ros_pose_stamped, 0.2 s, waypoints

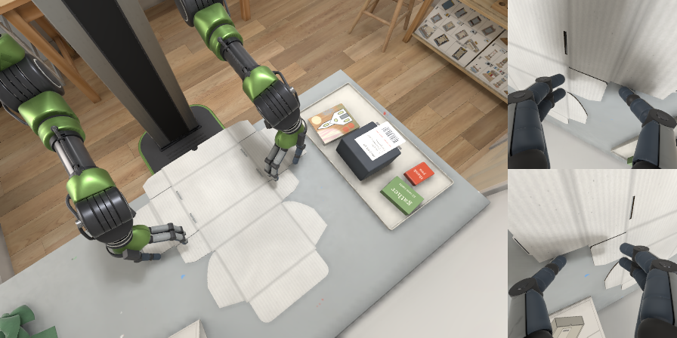R 593 -193 815, 29 33 -90, 7 93 37, 78, tips 0 -48 145, 12 47 147, -12 47 147. L 595 191 815, 29 -33 -90, -7 93 -36, 78, tips 0 48 145, 12 -47 147, -12 -47 147. Base. Camera 799 -14 1497, -34 17 -92, 58 81 -6
right_pose: {position: {x: 0.5932, y: -0.1934, z: 0.8148}, orientation: {x: 0.064, y: 0.971, z: 0.181, w: 0.139}}
right_gripper: {position: 0.0779}
right_thumb: {thumb_x: 0.0000, thumb_y: -0.0477, thumb_z: 0.1455}
right_index: {index_x: 0.0115, index_y: 0.0473, index_z: 0.1467}
right_middle: {middle_x: -0.0115, middle_y: 0.0473, middle_z: 0.1467}
left_pose: {position: {x: 0.5949, y: 0.1909, z: 0.8146}, orientation: {x: -0.060, y: 0.973, z: -0.178, w: 0.138}}
left_gripper: {position: 0.0785}
left_thumb: {thumb_x: 0.0000, thumb_y: 0.0482, thumb_z: 0.1454}
left_index: {index_x: 0.0115, index_y: -0.0474, index_z: 0.1466}
left_middle: {middle_x: -0.0115, middle_y: -0.0474, middle_z: 0.1466}
base: {forward: 0.0000, left: 0.0000, turn_left: 0.000}

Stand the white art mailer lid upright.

right_pose: {position: {x: 0.5814, y: -0.1954, z: 0.8126}, orientation: {x: 0.068, y: 0.971, z: 0.182, w: 0.137}}
right_gripper: {position: 0.0821}
right_thumb: {thumb_x: 0.0000, thumb_y: -0.0512, thumb_z: 0.1454}
right_index: {index_x: 0.0115, index_y: 0.0483, index_z: 0.1467}
right_middle: {middle_x: -0.0115, middle_y: 0.0483, middle_z: 0.1467}
left_pose: {position: {x: 0.5841, y: 0.1873, z: 0.8129}, orientation: {x: -0.062, y: 0.972, z: -0.184, w: 0.134}}
left_gripper: {position: 0.0802}
left_thumb: {thumb_x: 0.0000, thumb_y: 0.0487, thumb_z: 0.1453}
left_index: {index_x: 0.0115, index_y: -0.0480, index_z: 0.1465}
left_middle: {middle_x: -0.0115, middle_y: -0.0480, middle_z: 0.1465}
base: {forward: 0.0000, left: -0.0001, turn_left: 0.000}
